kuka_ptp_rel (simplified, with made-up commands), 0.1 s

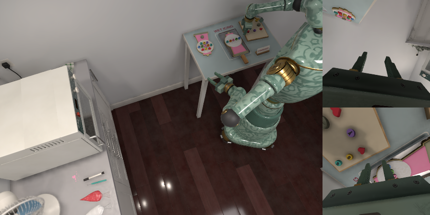R joints 53 43 -69 87 91 -96 30, 465 -272 57, 1 0 -100, -64 77 -1, 33. L joints 34 74 -96 132 97 79 -85, 365 279 171, 97 -13 -19, 13 99 0, 52. Torso joints 454. Base. Camera 0 1020 1428, 34 -26 -91, -73 -68 -8

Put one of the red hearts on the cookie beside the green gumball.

R: PTP_REL {A1 -0.17, A2 0.64, A3 0.14, A4 0.09, A5 0.05, A6 0.26, A7 3.52}
